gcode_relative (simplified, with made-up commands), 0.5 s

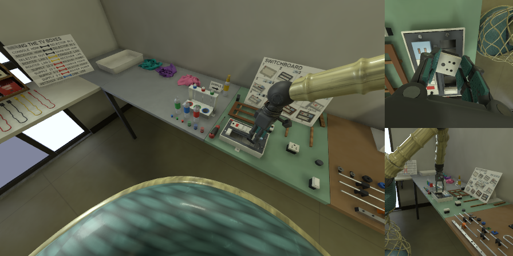R 564 -157 105, -2 -2 -100, -83 56 1, 44. Base. Camera 123 23 602, 60 20 -77, 31 -95 0

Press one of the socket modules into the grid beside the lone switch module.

G91 G1 X17.7 Y74.8 Z-0.5 A-0.1 B0.6 C18.0 S34.0
